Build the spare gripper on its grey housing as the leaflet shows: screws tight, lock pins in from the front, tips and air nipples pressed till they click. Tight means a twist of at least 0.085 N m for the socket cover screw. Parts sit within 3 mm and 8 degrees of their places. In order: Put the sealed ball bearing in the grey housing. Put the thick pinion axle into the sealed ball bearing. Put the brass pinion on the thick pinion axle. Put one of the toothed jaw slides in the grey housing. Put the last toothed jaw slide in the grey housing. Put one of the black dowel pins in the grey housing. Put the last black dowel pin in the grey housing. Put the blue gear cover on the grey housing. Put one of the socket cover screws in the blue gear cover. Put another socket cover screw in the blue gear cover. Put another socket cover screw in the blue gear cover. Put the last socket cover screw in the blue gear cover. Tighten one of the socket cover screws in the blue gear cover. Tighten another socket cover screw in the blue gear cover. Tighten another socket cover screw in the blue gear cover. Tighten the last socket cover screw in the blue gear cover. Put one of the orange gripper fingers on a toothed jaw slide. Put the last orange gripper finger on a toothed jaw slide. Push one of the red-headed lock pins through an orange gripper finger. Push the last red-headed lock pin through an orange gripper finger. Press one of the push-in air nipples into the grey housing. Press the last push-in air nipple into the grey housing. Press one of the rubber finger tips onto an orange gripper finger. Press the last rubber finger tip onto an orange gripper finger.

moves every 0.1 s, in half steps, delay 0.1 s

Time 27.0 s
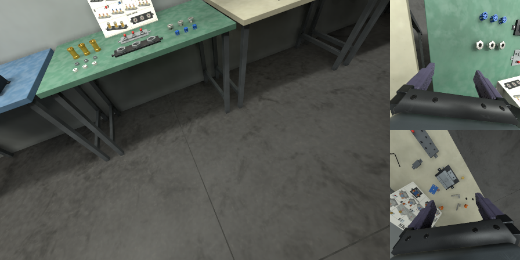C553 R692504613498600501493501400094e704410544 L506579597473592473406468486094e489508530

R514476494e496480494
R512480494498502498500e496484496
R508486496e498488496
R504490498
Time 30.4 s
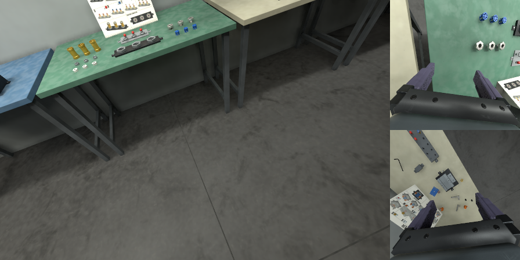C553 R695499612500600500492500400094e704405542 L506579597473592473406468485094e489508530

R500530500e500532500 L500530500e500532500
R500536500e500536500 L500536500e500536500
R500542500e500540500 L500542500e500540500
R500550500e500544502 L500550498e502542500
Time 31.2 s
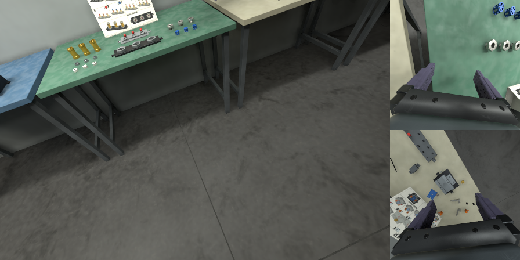C553 R695516612500600500492500400094e704421543 L506597597473592473406468485094e490523530

R500540500e500540500 L500540500e500540500
R500538500e500540500 L500538500e500540500
R500542500e500542500 L500542500e500540500
R500542500e500540500 L500540500e500540500
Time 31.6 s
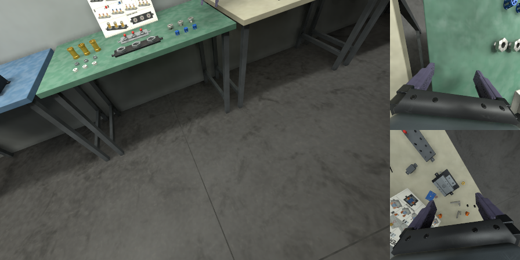C553 R695526612500600500492500400094e704431543 L506606597473592473406468486094e490532530

R500538500e500538500 L500538500e500540500
R500536500e500540498 L498542500e498540500
R502540500e500542500 L498560498e494544508
R504496500e500504498 L504500500500500500500e498508500
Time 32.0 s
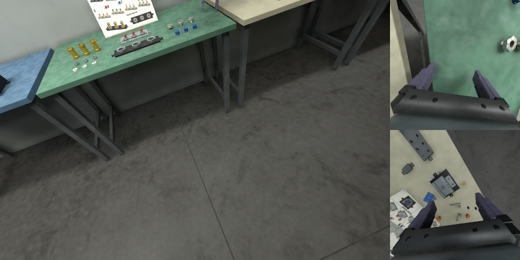C553 R695535612499600500492500400094e704439543 L506610597477594474405473487090e492541528

Re500484498 L506500500500500504500e490488508
Le484488514
L502502502498498508496
hold
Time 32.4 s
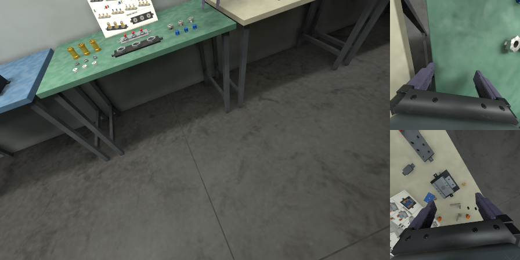C553 R696533612500600500492500400094e704439542 L508610597479594474404475487094e494541526

hold
R500496500 L502494500
R500484500e500484500 L502482500e494482502
R500468500e500466500 L500468500e496464500
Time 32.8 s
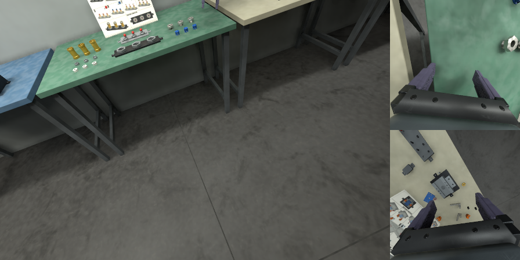C553 R695532612500600500492500400094e704439542 L507609597477594474405473487090e493541527

R500456502e500456500 L500458500e498456500
R500450500e500454498 L500450500e498456498
R500450500e500456498 L500450500e498456498
R500454500e500456500 L500454500e500456498
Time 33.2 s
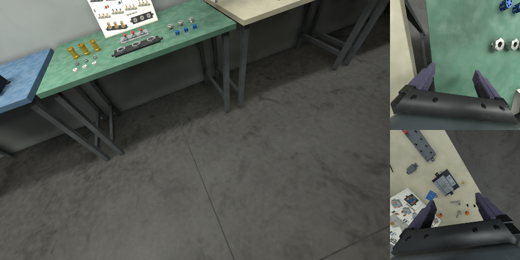C553 R695522612500600500492500400094e704430542 L507598597477594474405473487090e492533527

R500458500e500458500 L500458500e500456498
R500460500e500458500 L500460500e500458498
R500462500e500460500 L500462500e500458500
R500460500e500458500 L500460500e500458500
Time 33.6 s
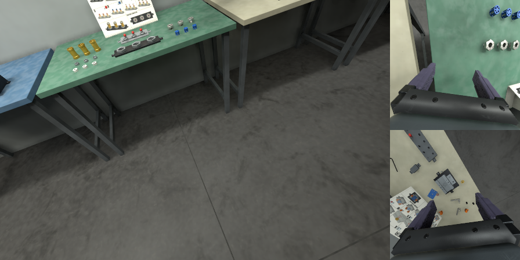C553 R695512612500600500492500400094e704421542 L507589597477594474405473487090e492523527

R500464500e500460500 L500462500e500458500
R500474500e500466502 L500474500e502462500
Le502480500
hold
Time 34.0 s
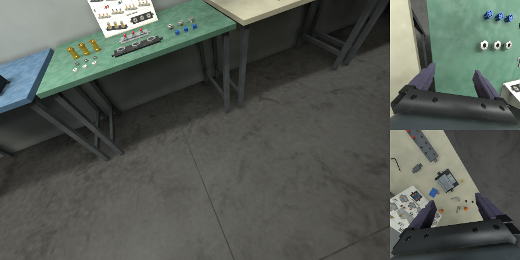C553 R695505612500600500492500400094e704412542 L507582597477594474405473487090e492514527

hold
hold
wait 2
B499499500
hold
